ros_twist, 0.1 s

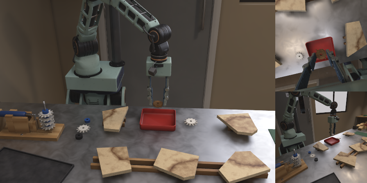R 360 395 119, 0 -1 -100, 5 -100 1, 42. Camera 1420 468 743, -87 -13 -48, -14 99 -2

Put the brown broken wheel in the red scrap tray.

twist: {linear: {x: -0.001, y: 0.009, z: -0.128}, angular: {x: 0.00, y: 0.00, z: 0.00}}
gripper: {position: 0.033}
